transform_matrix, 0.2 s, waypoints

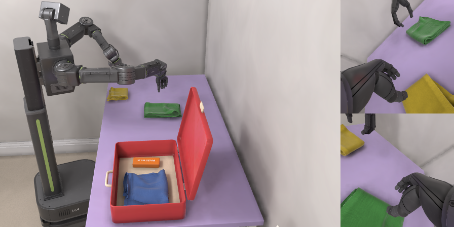R 619 -115 127, -5 -7 -100, 50 86 -9, 44, tips 12 11 104, 17 67 105, 3 68 105, -11 68 102, -24 69 92. L 465 119 114, -7 2 -100, -95 31 7, 40, tips 13 -13 104, 17 -65 105, 3 -66 105, -11 -66 102, -23 -67 92. Base. Camera -70 -1941 1097, 33 80 -51, 92 -38 0
right matrix: -0.864 0.502 -0.045 0.619 0.504 0.860 -0.075 -0.115 0.001 -0.087 -0.996 0.127; gripper: 0.044; thumb: 0.012 0.011 0.104; index: 0.017 0.067 0.105; middle: 0.003 0.068 0.105; ring: -0.011 0.068 0.102; little: -0.024 0.069 0.092
left matrix: -0.310 -0.948 -0.072 0.465 -0.951 0.309 0.018 0.119 0.006 0.073 -0.997 0.114; gripper: 0.040; thumb: 0.013 -0.013 0.104; index: 0.017 -0.065 0.105; middle: 0.003 -0.066 0.105; ring: -0.011 -0.066 0.102; little: -0.023 -0.067 0.092
base: 0.000 0.000 0.000

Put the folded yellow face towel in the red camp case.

right matrix: -0.896 0.442 -0.041 0.629 0.443 0.892 -0.089 -0.119 -0.003 -0.098 -0.995 0.077; gripper: 0.043; thumb: 0.012 0.012 0.104; index: 0.017 0.065 0.105; middle: 0.003 0.067 0.105; little: -0.023 0.069 0.092
left matrix: -0.324 -0.943 -0.077 0.462 -0.946 0.323 0.024 0.117 0.002 0.081 -0.997 0.068; gripper: 0.038
base: 0.000 0.001 0.000
